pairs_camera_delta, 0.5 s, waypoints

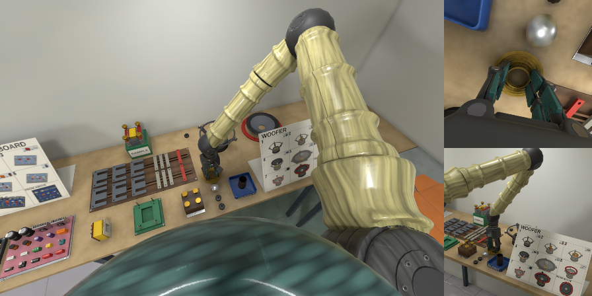R -54 126 950, 0 61 79, -93 28 -22, 43. Base. Head -19 52. Camera 848, 0 -62 -79

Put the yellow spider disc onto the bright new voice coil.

position x=+1 y=-82 z=-86 grip=-4 | base forward=+0 left=+0 turn_left=+0.0
